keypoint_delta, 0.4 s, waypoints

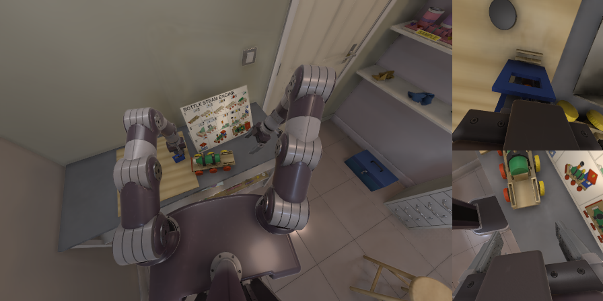R 125 669 448, -48 87 -8, -17 -1 99, 94. L -280 804 467, 0 100 -1, 93 0 36, 21. Base. Camera 837, 0 85 52, 100 0 0

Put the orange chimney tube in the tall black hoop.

R500500499 L500460500481500493519500507 B500500500
